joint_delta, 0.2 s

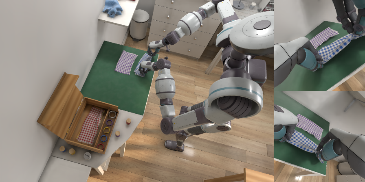R joints 69 80 -86 129 24 -53 77, 516 -348 80, 0 1 -100, 100 -5 0, 0, tips 23 53 153, 30 74 153, 6 62 155. L joints 39 7 -62 108 -13 -87 56, 540 -188 26, 11 -2 -99, -99 11 -11, 0, tips 21 -46 155, 30 -64 155, 5 -60 154. Torso joints 521. Base. Camera 440 741 1328, 7 -49 -87, -95 -29 9

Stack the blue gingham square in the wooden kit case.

R500500500500501500500501t499508497i500497500m500495498 L500500501501502501500501t501485496i499507498m501503498 B500500500
